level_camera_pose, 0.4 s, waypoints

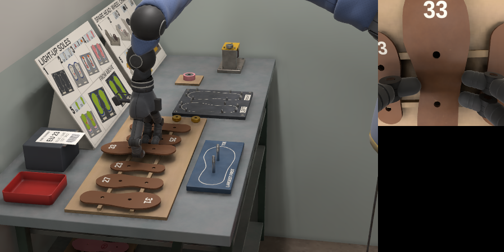R -139 761 1554, -1 100 -2, 28 3 96, 50, tips 0 -38 162, 15 35 162, -15 34 161. Camera 789, -1 41 91, 100 3 0
R465690639499600498528503596050t500500500i500500500m500500500

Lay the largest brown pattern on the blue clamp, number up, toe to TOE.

R466681638499600498539502592035t500506498i500496499m500496499
